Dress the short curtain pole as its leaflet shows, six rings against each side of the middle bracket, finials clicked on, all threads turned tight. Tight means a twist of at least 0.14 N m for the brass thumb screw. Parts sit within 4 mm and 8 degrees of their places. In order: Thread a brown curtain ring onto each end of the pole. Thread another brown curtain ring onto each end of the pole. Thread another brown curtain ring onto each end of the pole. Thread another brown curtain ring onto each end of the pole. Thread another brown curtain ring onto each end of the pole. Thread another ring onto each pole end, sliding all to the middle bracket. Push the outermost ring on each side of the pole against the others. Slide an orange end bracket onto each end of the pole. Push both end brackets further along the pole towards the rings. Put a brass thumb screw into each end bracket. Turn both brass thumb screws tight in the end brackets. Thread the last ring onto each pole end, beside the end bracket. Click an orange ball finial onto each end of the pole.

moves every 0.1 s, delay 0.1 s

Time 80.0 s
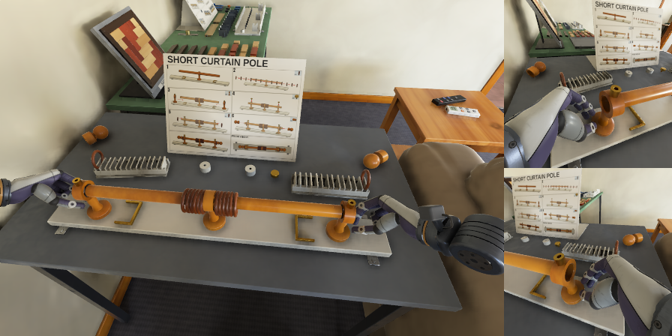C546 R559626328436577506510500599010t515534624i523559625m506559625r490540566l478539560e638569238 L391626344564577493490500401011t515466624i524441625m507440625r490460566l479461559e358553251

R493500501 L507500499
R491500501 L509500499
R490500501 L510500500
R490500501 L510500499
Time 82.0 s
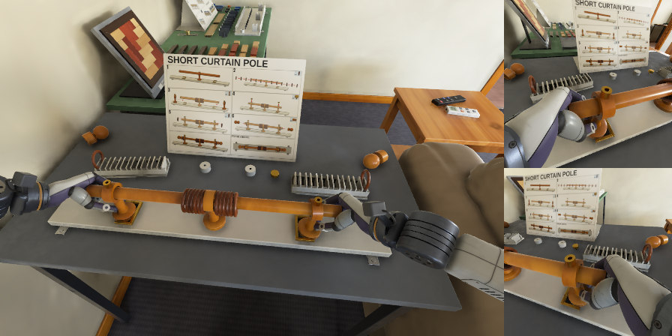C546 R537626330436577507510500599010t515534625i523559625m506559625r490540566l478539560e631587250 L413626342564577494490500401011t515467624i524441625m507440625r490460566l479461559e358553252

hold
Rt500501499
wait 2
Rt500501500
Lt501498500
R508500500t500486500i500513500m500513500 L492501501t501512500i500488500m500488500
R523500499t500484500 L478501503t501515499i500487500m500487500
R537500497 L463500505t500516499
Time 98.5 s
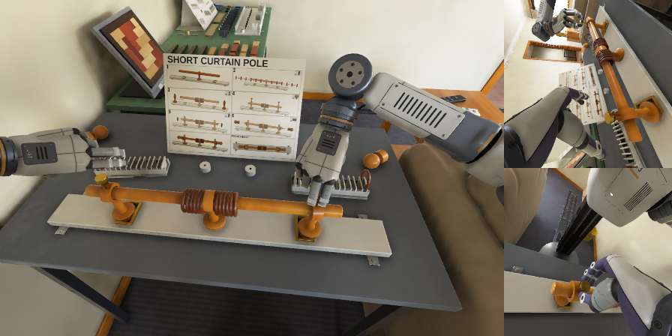C546 R533599330500600500456500410018t515531624i524564625m507562625r490543556l478542551e601564303 L417589341490574566402505479096t515512623i524394624m506397625r490460566l479461559e359544235

L500499500497497499500t500489501i500512501m500512500
L500499501493491496500m500512500
L501498502488485492500t500486501i500513500m500512500
L501498503484480490500t500488500i500511500m500512500
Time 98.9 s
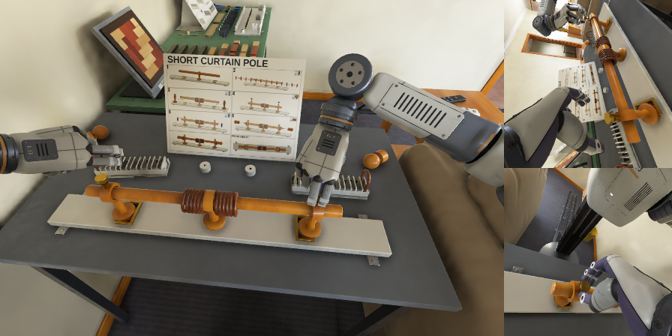C546 R533599330500600500456500410018t515531624i524564625m507562625r490543556l478542551e601564303 L416589341488578561404507472081t515502624i524405625m506405625r490460566l479461559e359544236

L501497503482477489500t500488500i500513500m500512500
L500498503481476488500t500488500i500513500m500512500
L499498503482475488500t500489500i500512500m500512500
L499499503483475488500t500490500i500507500m500511500
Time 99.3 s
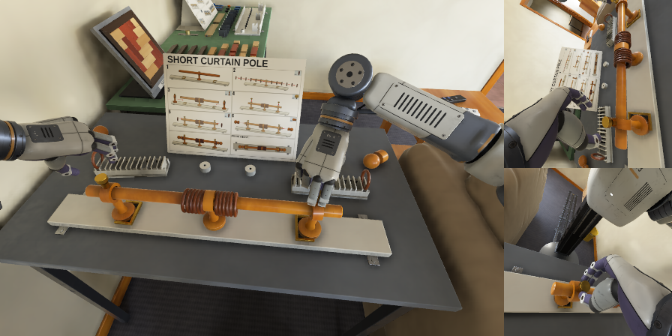C546 R533599330500600500456500410018t515531624i524564625m507562625r490543556l478542551e601564303 L417589341486592537418511443053t515488625i524421625m506419625r490460566l479461559e358545242

L499499503485476489500t500492500i500505500m500505500
L500499502488480491500t500498500i500504500m500503500
L500499502492485494500t500497500
L500499501495489496500t500497499m500504499
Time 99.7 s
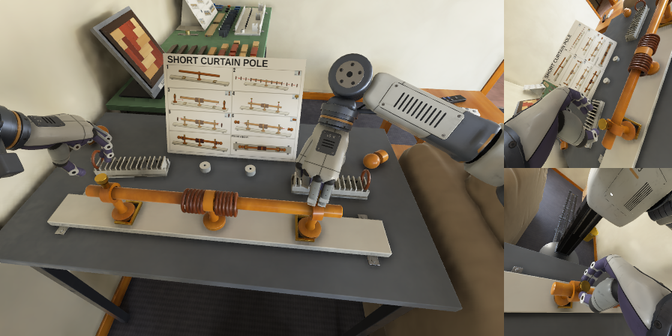C546 R533599330500600500456500410018t515531624i524564625m507562625r490543556l478542551e601564303 L417589341492599515441507419037t515480625i524428625m506428625r490460566l479461559e358548248

L500500500496492497500t500500499m500501500
L500500500497494498500t500499500
L499500501496491498500
L499500501494486496500
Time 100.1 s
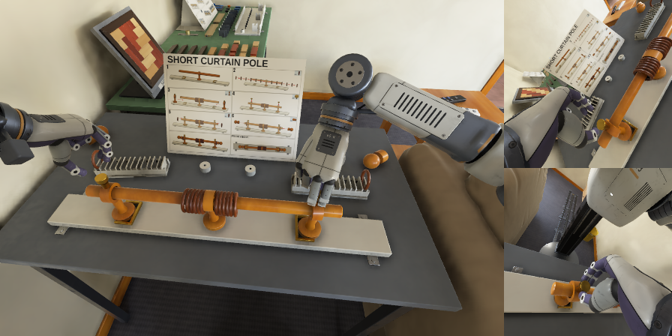C546 R533599330500600500456500410018t515531624i524564625m507562625r490543556l478542551e601564303 L417589341494599510449505414034t515478624i524429625m506429625r490460566l479461559e358549250

L499500501493479495500
L500501501494473495500
L500502501497468496500
L500502500499465498500
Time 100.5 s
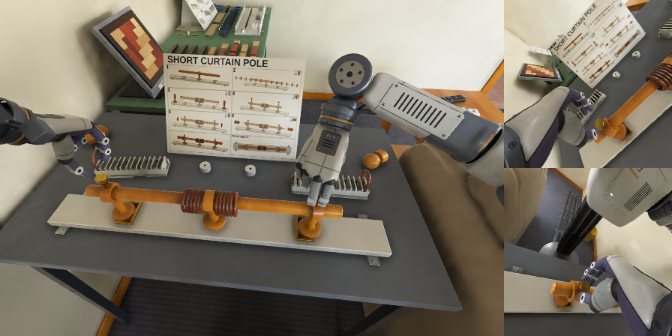C546 R533599330500600500456500410018t515531624i524564625m507562625r490543556l478542551e601564303 L417589341499600500482500402033t515477624i524429625m506429625r490460566l479461559e359551254

L500502500500465500500
L501502500500465500500
L501503500500465500500
L500503500500464500500e510513536
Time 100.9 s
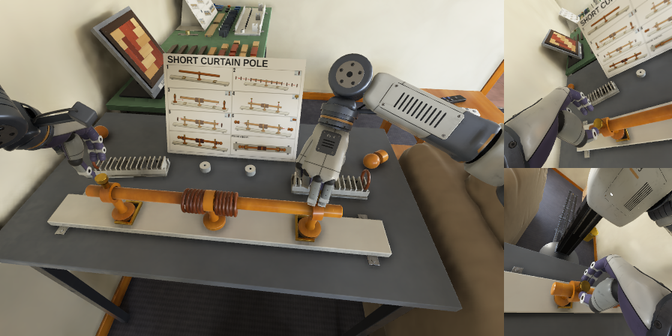C546 R533599330500600500456500410018t515531624i524564625m507562625r490543556l478542551e601564303 L416590341500600500522500402033t515477624i524429625m506429625r490460566l479461559e360553260

L500503500499464500500
L500503500499464500500
L501503500499468501500
L501503500499473501500
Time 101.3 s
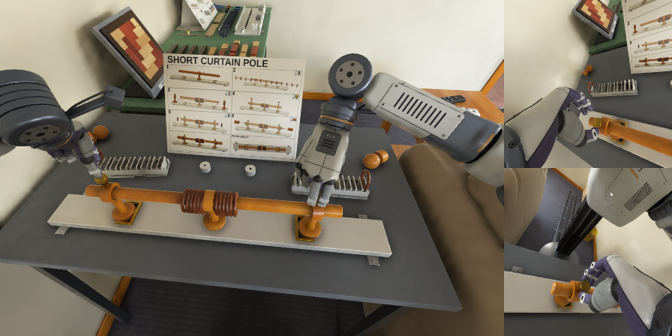C546 R533599330500600500456500410018t515531624i524564625m507562625r490543556l478542551e601564303 L416591341501600500567500426033t515477624i524429625m506429625r490460566l479461559e365560277

L501502500499477501500e512494525
L500502500499483500500e505483514
L499500500500490500500
hold
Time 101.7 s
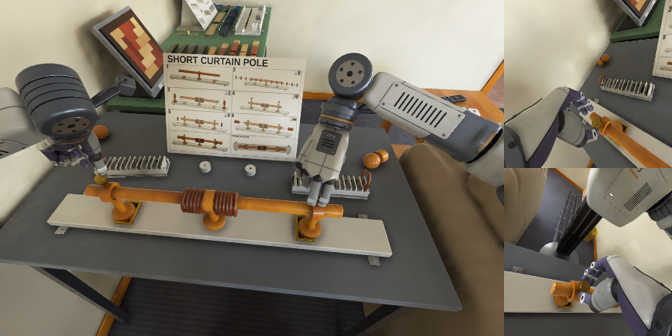C546 R533599330500600500456500410018t515531624i524564625m507562625r490543556l478542551e601564303 L416591341500600500583500444033t515477624i524429625m506429625r490460566l479461559e368556283

hold
hold
hold
hold
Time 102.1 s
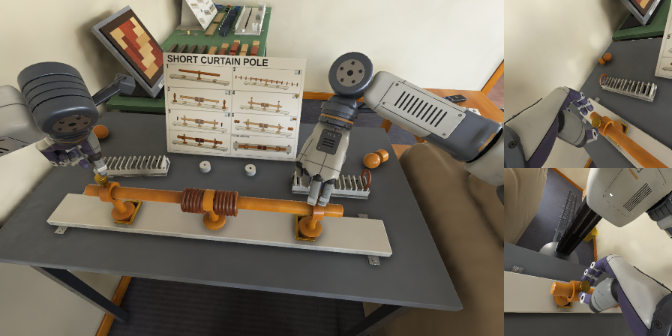C546 R533599330500600500456500410018t515531624i524564625m507562625r490543556l478542551e601564303 L417591341500600500583500445033t515477624i524429625m506429625r490460566l479461559e368556283

hold
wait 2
L500508499
L499516499
L499522499
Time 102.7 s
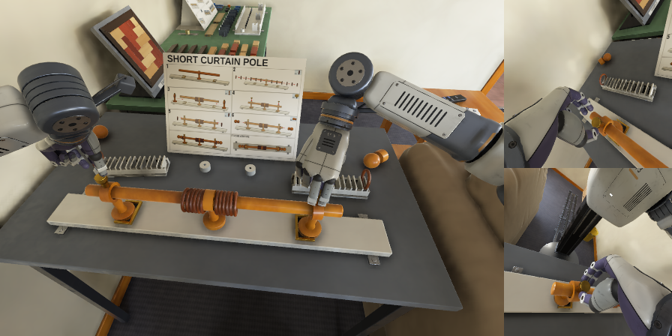C546 R533599330500600500456500410018t515531624i524564625m507562625r490543556l478542551e601564303 L417592341500600500583500445033t515477624i524429625m506429625r490460566l479461559e368556283

L499521499
L500514499
hold
hold
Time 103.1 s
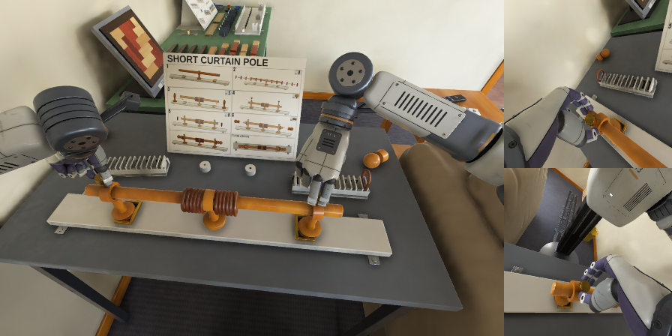C546 R533599330500600500456500410018t515531624i524564625m507562625r490543556l478542551e601564303 L416599341500600500583500445033t515477624i524429625m506429625r490460566l479461559e368558282

Lt500494500i500506500m500506500
Lt500498500i500502500m500501500
Lt500494499i499503499m500503499r500499499l500500499
Lt500496500i500505500m500505500r500499500l500499500
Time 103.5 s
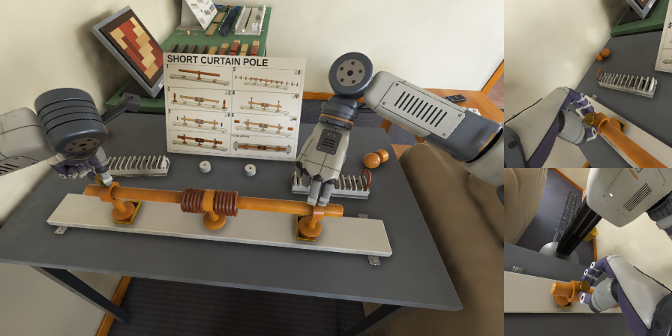C546 R533599330500600500456500410018t515531624i524564625m507562625r490543556l478542551e601564303 L416599341500600500583500445027t515474624i524432625m506432625r490460566l479461559e368558282

Li500504500m500505500l500500501
Lt500497500i500503500m500504500r500500501l500500501
Lt500501500i500505500m500499500
Lt500497499i500502500m500502499l500500499
Lt500493498i499503499m500504498r500500498l500500498
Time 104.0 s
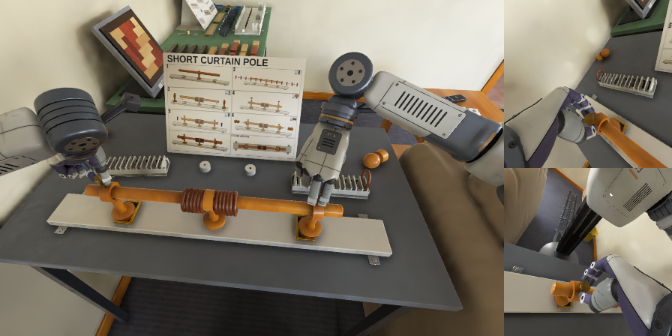C546 R533599330500600500456500410018t515531624i524564625m507562625r490543556l478542551e601564303 L416599341500600500583500445021t515471624i524436625m506435625r490460566l479461560e368558282

Lt501491498r500500497l501500497
Lt501493498m500503499
Li500503499r500500497l501499497
Lm500504499r500500497
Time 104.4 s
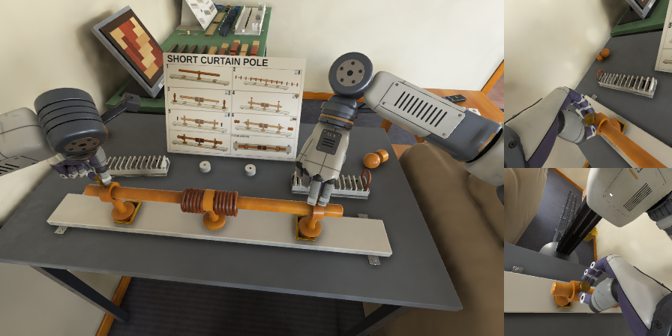C546 R533599330500600500456500410018t515531624i524564625m507562625r490543556l478542551e601564303 L416599341500600500583500445019t515470624i523437625m507436625r490460563l479461557e368558282

Lt500493499l500500498
Lr500500497l500500498
Ll500500498
R500500500500513500500 L500500500500513500500t500492498i499504499r500499497l500499498
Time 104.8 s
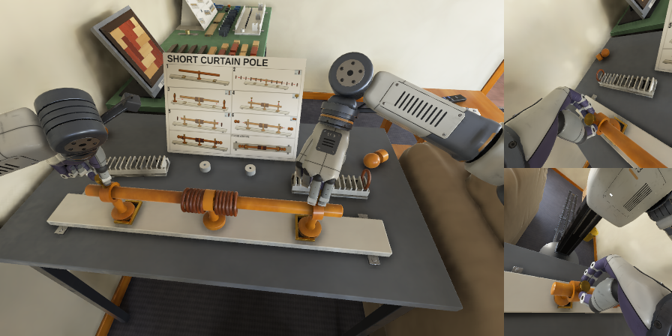C546 R533599330500600500456500410018t515531624i524564625m507562625r490543556l478542551e601564303 L416599341500600500583500445019t515470624i524437625m507436625r490460560l479460554e368558282

R500501500500537500500e526500481 L500500500500536500500m499505499l500499498
R501501499500556500500 L499500499500555501500t500491498r500499498
R501501499500564500500 L500500498500564500500t500490497r499499498l500499498
R500501499500562500500 L500500499500562500500t500489497i499505499m500505498
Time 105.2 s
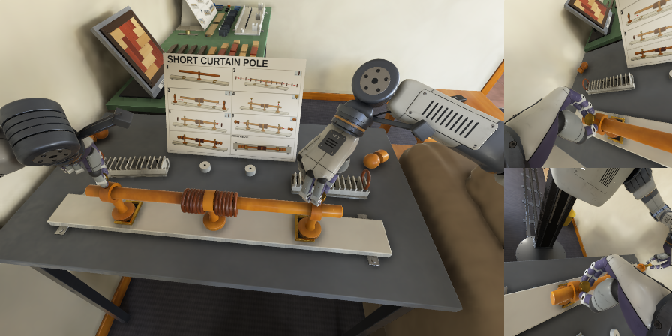C546 R533600330501600500412501452018t514530624i524564625m507562625r490543556l478542551e613565294 L416600341499600499537499407018t516469624i524437625m506436626r490459557l478459552e361555265

R500500500500556500500e534492465 L499500500501557499500t500490497r499499499
R500500500500552501500 L499500500501552499500r500498499
R500500500501549501500 L499500500501549499500
R500500500501548501500 L500500500500548499500
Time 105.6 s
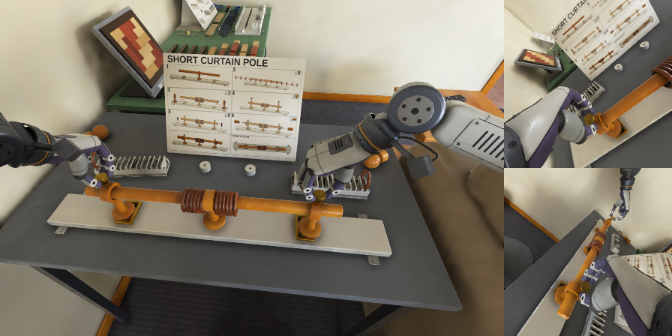C546 R533599330501600500401501512018t514530624i524563625m507562625r490543556l478542551e622562285 L416599341499600499476499403018t516469624i523437625m506436625r490457556l478458551e359551253

R500501499500548500500 L500500500500549499500
R499501499500550500500e502499497 L500500501500550499500
R499501500500552500500 L500500501501552499500
R499500500500554500500 L500500501500554500500t499491497
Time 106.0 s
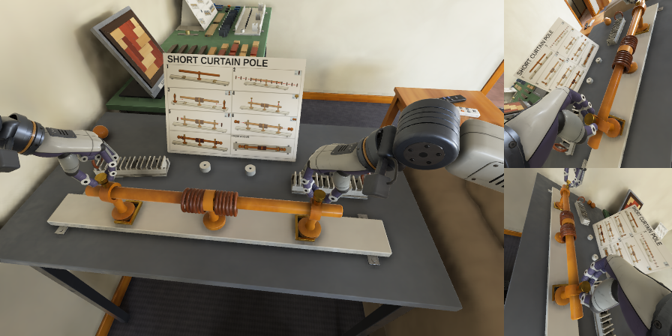C546 R533599330501600500435501576018t514530624i524563625m507562625r490543556l478542551e625560280 L416599341500600500417500445018t516469624i523437625m506437625r490457556l478458551e359552257

R499501500500557500500 L500500500500557500500e509510542
R499501501500561500500 L500500500500561500500
R499501501500563500500t504510498m499496499 L500500500500563500500
R499501501500564499500e448496549 L500500501500564500500e523509554
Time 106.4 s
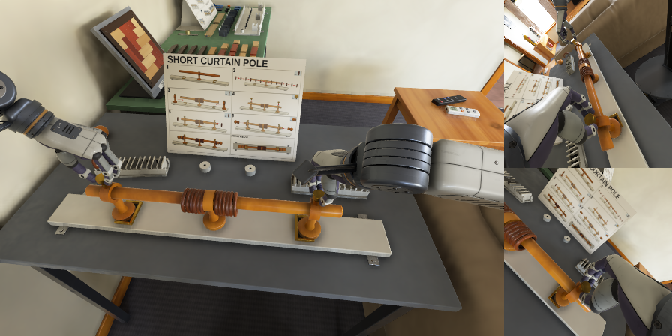C546 R533600330499600499496501600018t514530624i524563625m507562625r490543556l478542551e619561288 L416600341500600501400500508018t515470624i523437625m506437625r490457556l478458551e362555269

R499501501499563499500e446472545 L500500501499564501500
R500500501500561498500t504509498i499496499m500498499 L500500501499561501500t499492498i500503499m500503499
R501500501500542498500t501503500i500499500m500499500e465454522 L501500500499541501500t500497500i500501500m500501500
Rt500499500i500501500m500501500 L500500500499519501500t500501500i500499500m500499500
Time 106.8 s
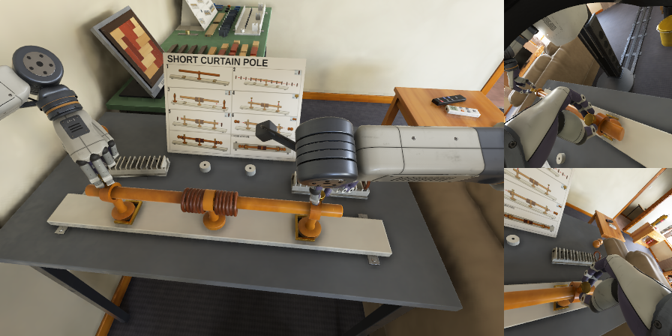C546 R533599330499600500568501573018t514529624i524562625m506561625r490543556l478542551e600553304 L416599341501600500436501577018t515470624i523437625m506437625r490457556l478458551e371558288

R501500501499505499500t501497500i500504500m500504500e495483502 L500500500500505501500t500503500i500497500m500497500
Rt501497499i500506500m500505500 Lt499504500i500495500m500495500
Ri500504500
Rt501498500 Lt500502500
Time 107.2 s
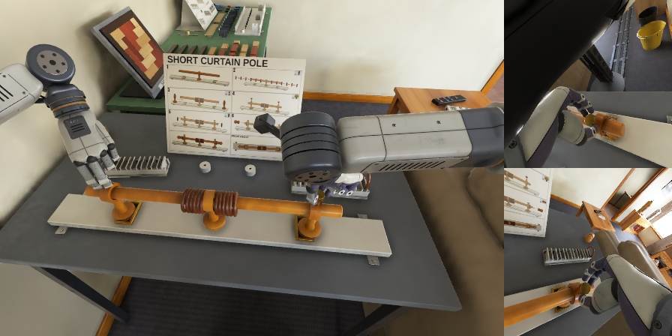C546 R533599330500600500575500566026t513525624i524567625m506565625r490543556l478542551e596546307 L416599341501600500444500583026t515474624i523434625m506433625r490457556l478458551e373559291

Rt501500500m500502500r500500501l500500501 Li500498500m500499500r500501502l500501501
Ri500501500m500502500r500499502l501498503 Lm500499500r500504504l501502505
Rt501500500r500498506l501497504 Lr500501505l500501504
R500501500m500502500r500499504l500499504 Lr500501503l500501503
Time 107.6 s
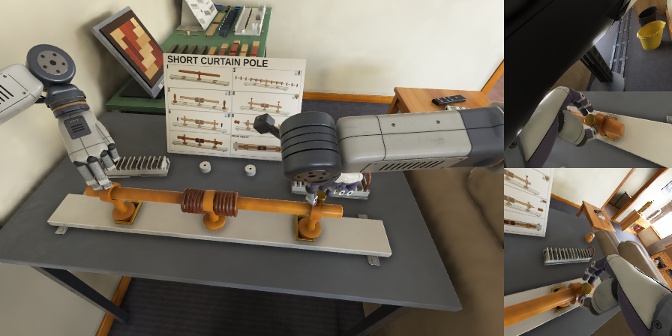C546 R533599330500600500575500566029t514525624i524568625m506568625r490541559l478540554e596546307 L416600341501600500444500583029t515475624i523431625m506431625r490459559l478460554e373559291

R500501500500496500500i500501500l500500502e501490498 L500500500500496500500r500499504l500501504
R500501500500476500500r500500502l500500502e515470487 L501500500500476500500r500500504l501501504
R500500500500453500500 L500500499500452501500l501500504
R500499498500437500500r500500502 L500500499500437500500r500500502
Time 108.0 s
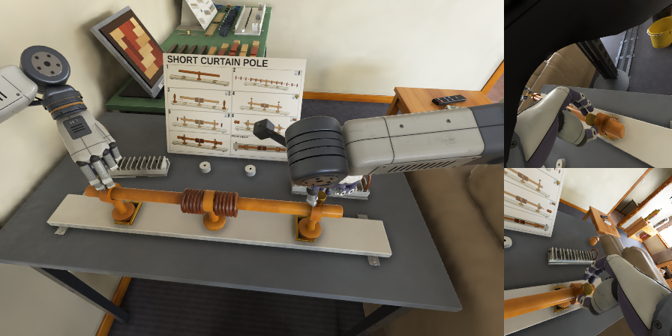C546 R533600330500600500561500579030t515524624i524569625m506570625r490541562l478540556e597541305 L416600341500600500429500571030t515475624i523431625m506431625r490459563l479461558e372559289

R501499497500434501500r500500502l501500502 L500499498500434500500r500500502
R502499499500437501500r500500502e552509452 L501499500501437499500r500501501
R501500500500440501500r500500502 L500499500501440499500r500501501
R500500500501446501500l500500501e530505464 L500500500501446499500
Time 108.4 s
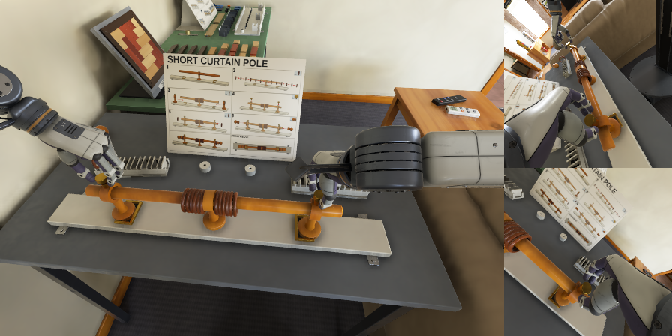C546 R533600330501600499474502596030t515524624i524569625m506570625r490541565l479540559e620541286 L416600341499600500401499486030t515475624i523431625m506431625r490459566l479461560e361555266

R500500500501450501500r500499501 L499500500500451499500
R501499501501454501500 L500500500501454499500
R501499502500455501500 L500500500501455500500
R500500502500456501500 L501500500501456500500
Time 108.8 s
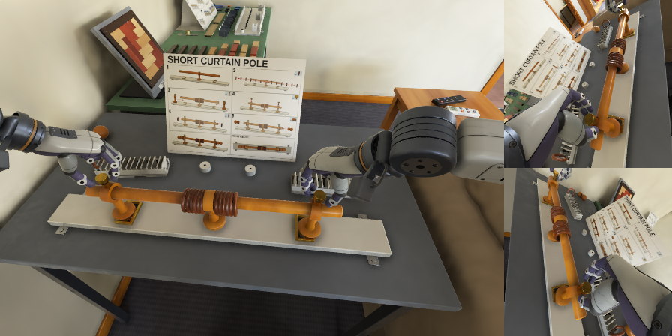C546 R533600330501600500427501568030t515524624i524569625m506570625r490540566l478539559e625542280 L416600341500600500424500435030t515475624i523431625m506431625r490460566l479461560e359552256

R499500501500457501500e497518507 L501499500500457500500
R499500500500456501500e494534513 L501500500500456499500
R500500500500453501500e487543519 L500500500500453500500e500501501
R501500500500450500500 L500500501501450500500
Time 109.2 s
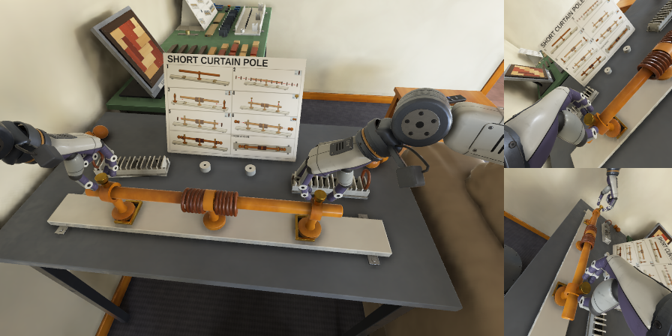C546 R533600330500600500400500509030t515524624i524569625m506570625r490540566l478539559e623553283 L416600340500600500478500402030t515475624i523431625m506431625r490460566l479461560e359551252

R501501500500445500500 L500500501500445500500
R500500501500441500500t500501500i500499500m500498500 L500500502500441500500t500498500i500503500m500503500e511515552
R499501501500437500500t500508501i500492501m500492501 L500500501500437500500t500491500i500505500m500505500
R499500501500435499500t501504500i500499500m500499500 L500500501500435501500t500496500i500505500m500505500
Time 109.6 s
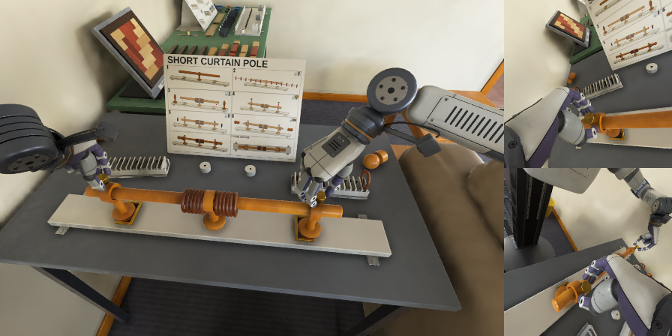C546 R533600330500600500415500447029t515525624i524569625m506569625r490540566l478539559e615558292 L416600341501600500542500409027t515474624i523432626m506432625r490460566l479461560e360555263

R500501501500451499500t500504500i500496500m500495500 L500500500499451501500t500496500i500506500m500505500e522511552
Ri500498499m500499499 Lt500501500i500501500m500501500
R501500500500511499500t500505499i500495499m500496499r500500499e509497494 L500500499499510501500t501495499i500501499m500502499
R501499499500541499500t501508498i499494499m500496499r500500497l501500497 L501500499499540501500t502489497i500502499m500503498r500500497l500500498
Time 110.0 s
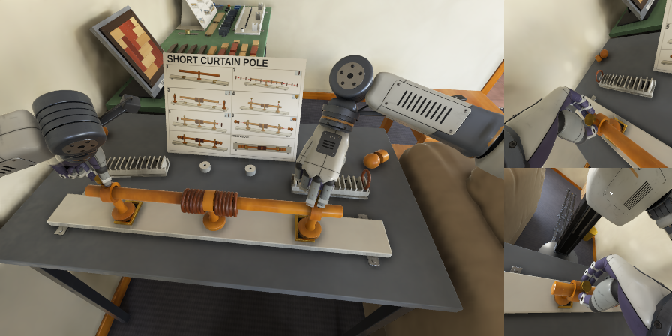C546 R533600330499600500450500414020t515529624i524565625m506564625r490540566l478539559e604558302 L416600341500600500579500439021t515472625i524436625m506436626r490460566l479461560e367558280

R501499499500559499500t501507498i499496499m500497499 L500500499499558501500t502487497i499504499m500505498
R500499500500565499500t502507498i499496499m500497499r500500497e544496460 L500500499500565500500t500489497i499505499r500500497l501500497
R500500500500561500500t502508498i499495499m500496499r500500497l501500498 L500500499500561499500i499506498r500500497l501499497
R500499500501556501500t502509498i499494499l501500498 L499499500501556499500m500505498r500500497
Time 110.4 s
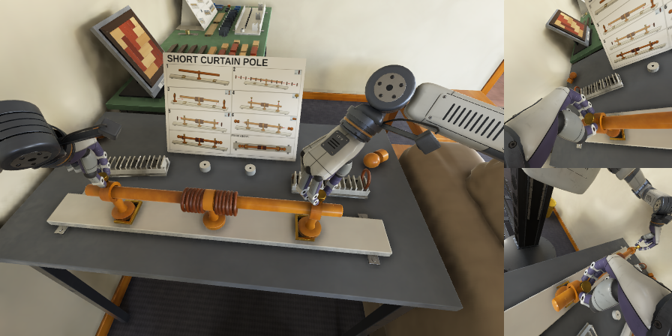C546 R533600330501600500406501465019t514530624i524564625m506563625r490540562l479539556e615558293 L416600341499600499523499403018t516469624i523436625m506436625r490460563l479461557e361555264

R500499500501551501500t502511497m500496498r500500497l500500498 L500500500501552499500r500500497l500500498
R500499500501549500500r500501497l500500498e519487476 L500499500501550499500t499490497r500500497l500500498
R500499500501548500500i499494498l500500498 L500499500500548499500
R499499500501548500500m500496499r500501498l500501498 L499500501500548499500i499505499r500499497l500499498
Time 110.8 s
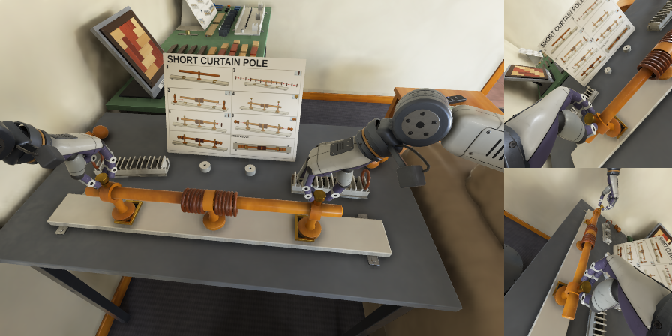C546 R533600330501600500408501539018t514530624i524564626m506562624r490540559l479540553e626554280 L416600341499600500450499413018t516469624i524436625m506436625r490460559l479460554e358551252

R499500500500549501500 L500500501500548499500
R499499500500549501500 L500499501501549499500
R499500500500552500500t503511497r500501499l500501499 L500499501501552500500r499499499l500499498
R499500501500555500500 L500500501500556500500
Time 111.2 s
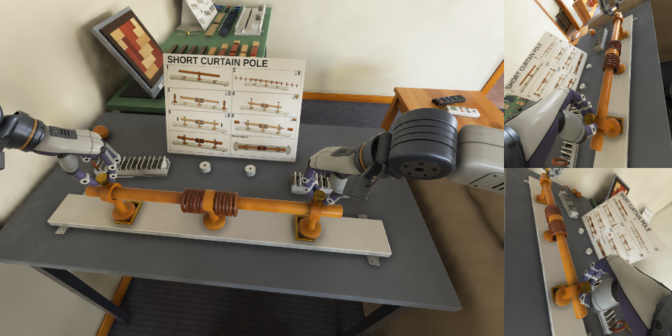C546 R533600330500600499443501582018t514530624i524563625m506562625r490541558l478541552e626552280 L416600341500600500412500453018t516469624i523436625m506436625r490459557l479459552e359552257

R499500501500559500500 L500500500500559500500e514511549
R499499501500563500500r500501499 L500500500500563500500r500498499
R499499501500566499500e445496552 L500499500500566500500
R499500501499567499500e440473546 L501500500499567501500
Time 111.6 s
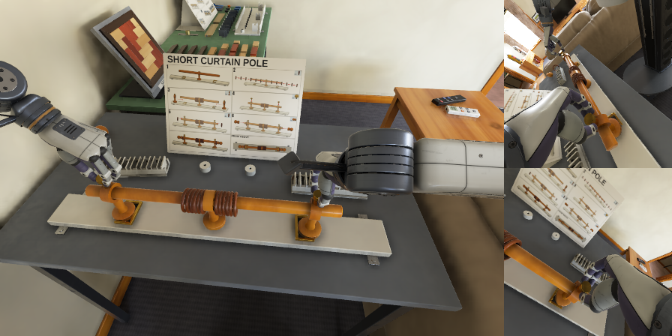C546 R533600330498600499528501596018t514530624i524563625m506562625r490542556l478541551e610553297 L416600341501600501408500539018t515469624i523437625m506436625r490457556l478458551e366558279

R500499501500560498500t502507498i499497499m500498499e444455535 L501500500499560501500t500493498i500503499m500503499
R501499501500539498500t501502500i500499500m500499500e462461519 L500499500499539501500t500498500i500501500m500501500r500501500
R501499501500518498500t501499500i500502500m500502500 L500499500t500501500i500498500m500498500
Rt501497500i500505500m500504500e493492502 Lt500503500i500496500m500496500
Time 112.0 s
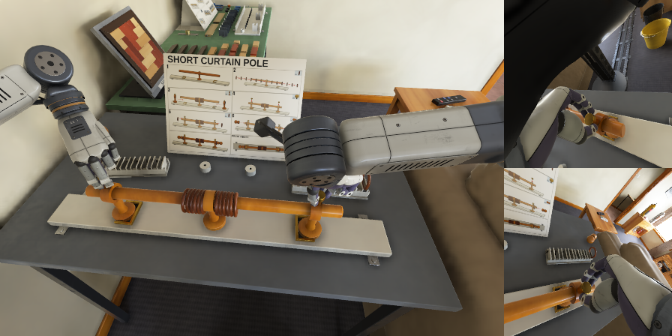C546 R533600330499600501574500567020t513528624i524562625m506562625r490542556l478541551e597541306 L416600341502600500443501582019t516470624i524436625m506436625r490457556l478458551e373559290

Rt502497500i500506500m500505500 Lt500504500i500495500m500495500
R500500500
Rm500503500r500499501
Ri500501500m500502500r500499502l500499504 Lr500500502l500501501
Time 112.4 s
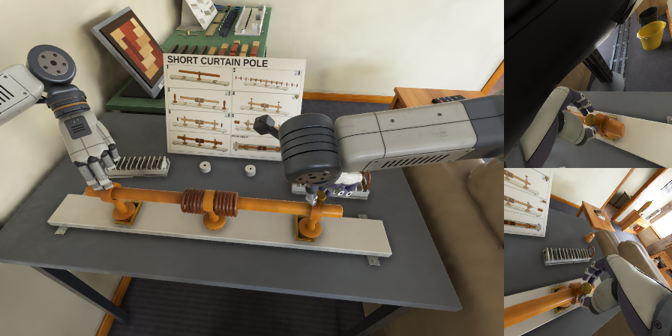C546 R533600330500600500575500566028t514524624i524568625m506567625r490542556l478541551e595539306 L416600341501600500443500582028t516474624i524431626m506431625r490458556l478458551e373559291

Rm500502500r500498506l500499503 Lr500501504l500501503
Rl501497504 Lt500501500l500501503
R500500500500487500500l501499504e507486493 L500500500500487500500r500501506l501501506
R500500500500464500500r500500502l501499504e525482481 L500500500500464500500l500501504
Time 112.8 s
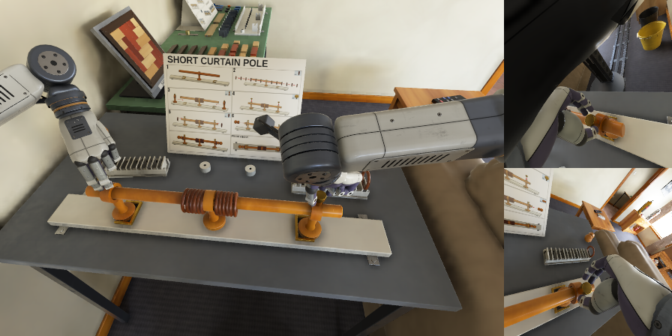C546 R533600330500600500572500569030t514524624i524569625m506569625r490540562l479539556e596538306 L416600341500600500440500580029t515475624i524431626m506431625r490459560l478460554e373559290

R500500499499444500500r500500502 L499500499500444500500l500500503
R500499498499434500500r500500502l500500502 L499499498500434500500r500500502l500500502
R501499498500435501500r500500502 L500499499501435500500r500500502
R501500500501438501500r500500502 L501500500501439500500
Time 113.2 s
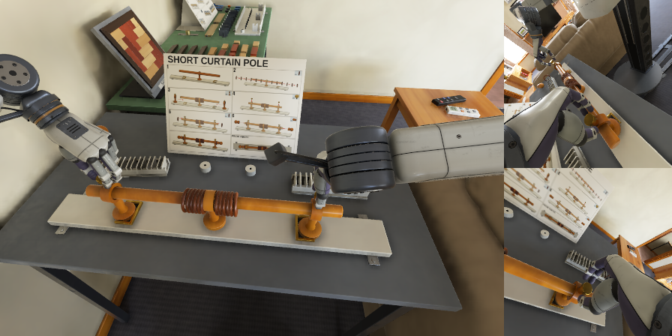C546 R533600330501600499503501600030t515524624i524569625m506569625r490540564l479539559e614537292 L416600341499600500401499514029t515475624i524431626m506431625r490459564l478460558e364557274

R501500500501443501500e538510459 L501500500501444499500l501500501
R500500501501448501500 L500500500501449499500r500501501
R500499501500453501500 L499500500501453499500
R500500500500456501500 L500500500501456499500l500501501
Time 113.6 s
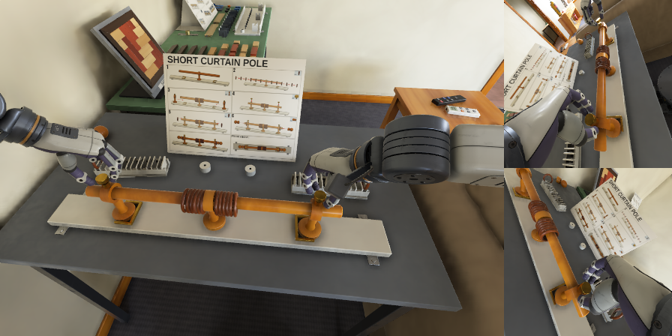C546 R533600330502600500438501578030t515524624i524569625m506569625r490540566l479539559e624540280 L416600341499600500414499448029t515475624i524431626m506431625r490460566l479460559e359553258

R500500501500457501500 L500500500501457499500
R500500501500458502500 L501500500500458500500
R499499501500458501500e498523508 L501500500500458500500
R500500501500456500500e492537516 L501500500500455500500
